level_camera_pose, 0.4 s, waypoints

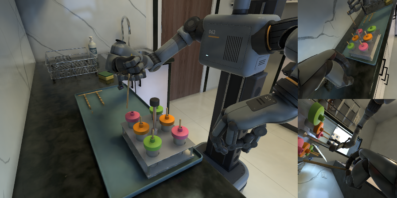R -64 183 470, -13 -4 -99, 95 -29 -11, 0, tips 17 37 107, 24 52 108, 6 45 65, -13 42 58. L 182 269 276, 0 100 1, 99 0 -12, 30, tips 16 -23 124, 26 -70 124, 6 -70 124, -13 -40 66. Base. Camera 428, -1 48 88, 100 2 0
R484546367487496401595471489000t500500500i500500500m500500500r500500500 L545567319500600501599500488030t500500500i500500500m500500500r500500500 B500500500

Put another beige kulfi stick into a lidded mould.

R484547369486490401591459492000t501503499i500498499r500499501 L545567319500600501599500488031
